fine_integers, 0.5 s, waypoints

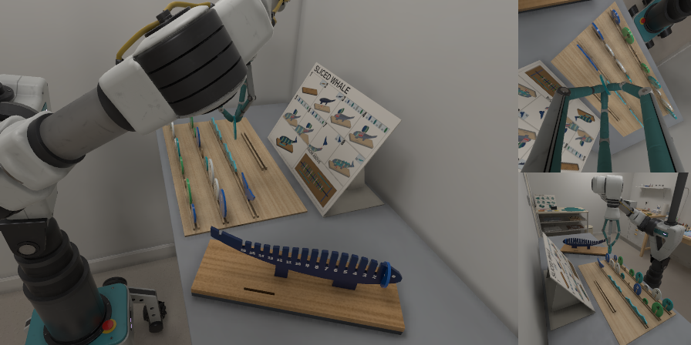R 518 -6 1068, -1 2 -100, -39 92 2, 1, tips 0 -5 199, 8 6 200, -5 2 199. Base. Camera 322 -708 1429, 29 76 -59, 95 -32 5
51803,-586,106826,6300,-30685,-270,69,0,-471,19855,847,572,19957,-477,231,19876,0,0,0

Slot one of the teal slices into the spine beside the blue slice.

59720,-21607,106750,2969,-30919,-351,733,0,630,19555,-1053,-527,19157,1087,-573,19183,0,12,-2
